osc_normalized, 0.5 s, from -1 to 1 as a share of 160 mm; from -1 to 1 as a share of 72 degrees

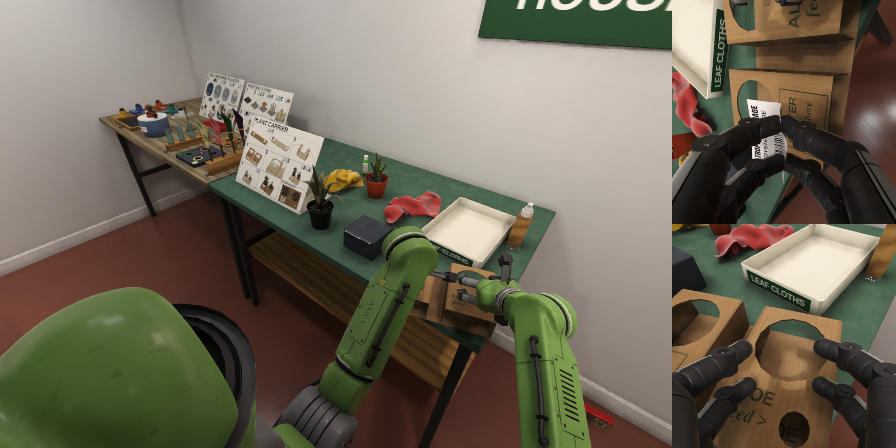R 721 152 963, 65 51 -57, 62 -79 0, 50, tips 18 -33 146, 18 33 146, -18 33 146, -18 -33 147. L 618 282 984, 58 20 -79, -74 -27 -61, 0, tips 19 2 145, 18 -8 145, -18 -5 145, -18 5 146. Base. Head 42 36. Camera 98 60 1528, 60 54 -59, 67 -74 0

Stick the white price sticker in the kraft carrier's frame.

[0.005, 0.005, -0.103, 0.000, 0.000, 0.000, 0.21, 0.000, 0.000, 0.000, 0.000, 0.000, 0.000, 0.000, 0.000, 0.000, 0.000, 0.000, 0.000, 0.027, 0.025, -0.118, -0.090, 0.226, -0.032, 1.00, 0.000, 0.000, 0.000, 0.000, 0.000, 0.000, 0.000, -0.001, 0.006, 0.000, 0.000, 0.000, 0.000, 0.000, 0.000, 0.000, 0.000]
